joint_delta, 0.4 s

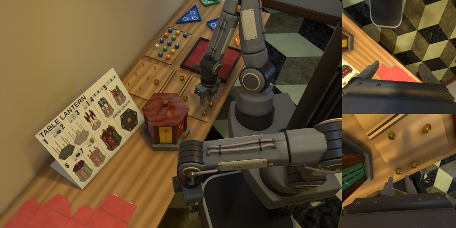R joints 47 13 22 147 -64 26 -84, 223 -290 910, 0 0 -100, -88 -47 0, 32. L joints -10 15 -2 96 -20 73 15, 435 222 1124, 0 0 -100, 0 100 0, 110. Torso joints 575. Base. Camera 556 573 1987, -12 -60 -79, -98 20 0

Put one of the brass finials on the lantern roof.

R469578438505279473691500 L500500500500500500500500 B500500500
